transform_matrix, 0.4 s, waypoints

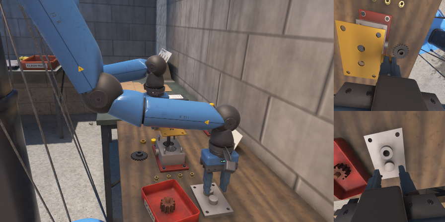R 539 -274 67, 0 0 -100, 100 0 0, 42. L 402 2 153, 0 0 -100, -100 0 0, 4. Base. Camera 257 -781 517, 22 91 -36, 97 -22 4
right matrix: 0.000 1.000 -0.002 0.539 1.000 0.000 0.000 -0.274 0.000 -0.002 -1.000 0.067; gripper: 0.042
left matrix: 0.003 -1.000 0.005 0.402 -1.000 -0.003 -0.002 0.002 0.002 -0.005 -1.000 0.153; gripper: 0.004
base: 0.000 0.000 0.000

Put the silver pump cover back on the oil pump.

right matrix: 0.000 1.000 -0.001 0.539 1.000 0.000 0.000 -0.274 0.000 -0.001 -1.000 0.067
left matrix: 0.003 -1.000 0.012 0.402 -1.000 -0.003 -0.002 0.001 0.003 -0.012 -1.000 0.147; gripper: 0.000
